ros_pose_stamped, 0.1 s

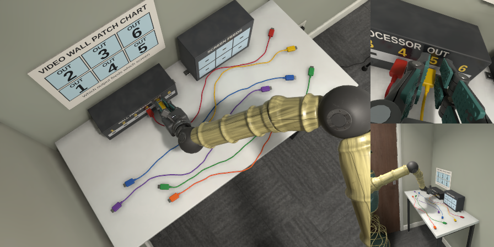R 947 -49 72, 87 2 -49, 2 -100 0, 19. Base. Camera 478 51 1185, 31 -11 -94, -54 -84 -8
pose: {position: {x: 0.9466, y: -0.0495, z: 0.0722}, orientation: {x: -0.863, y: -0.008, z: -0.505, w: 0.004}}
gripper: {position: 0.0189}
base: {forward: 0.0000, left: 0.0000, turn_left: 0.000}

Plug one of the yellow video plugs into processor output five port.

pose: {position: {x: 0.9593, y: -0.0500, z: 0.0710}, orientation: {x: -0.854, y: -0.008, z: -0.521, w: 0.004}}
gripper: {position: 0.0000}
